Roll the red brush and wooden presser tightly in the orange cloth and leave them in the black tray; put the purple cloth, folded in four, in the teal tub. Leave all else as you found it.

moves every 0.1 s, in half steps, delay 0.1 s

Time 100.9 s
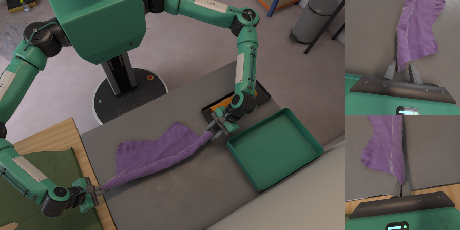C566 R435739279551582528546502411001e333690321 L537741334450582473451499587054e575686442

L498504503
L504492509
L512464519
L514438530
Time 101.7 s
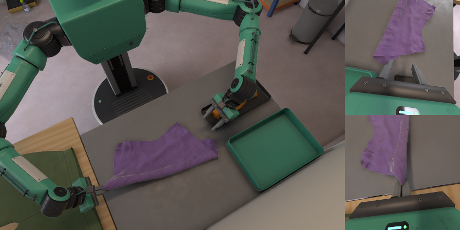C566 R435739279551582528546502411001e333690321 L534727343452583472448499585054e578680450

L442516521524454492500
L449526513529444488500
L453532511530440486500
L452534512529438488500e480472438
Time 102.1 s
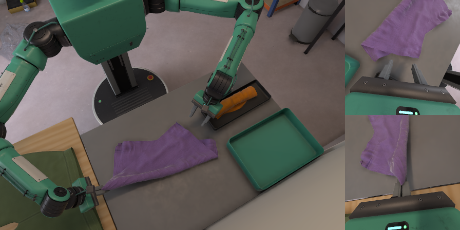C566 R435739279551582528546502411001e333690321 L521732348473593474417490554054e577672446

L452534512529438488500
L453530511530440486500
L453532511530440486500
L453530511527442486500
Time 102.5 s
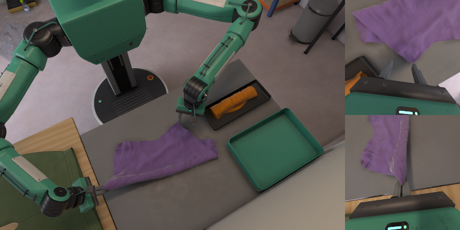C566 R435739279551582528546502411001e333690321 L510740350492599488401493508054e571668429

L462526512522452490500e463494434
L474518507516466493500
L487508506509482496500
L495500504503494499500
